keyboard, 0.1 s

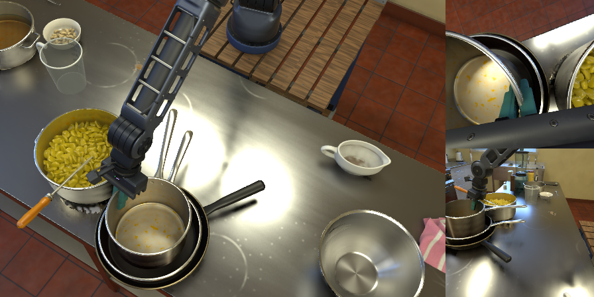R -200 1085 487, -20 93 -30, -79 2 61, 5. Camera 2062, 5 85 52, 100 -6 0

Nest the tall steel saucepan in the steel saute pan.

> f4 x5
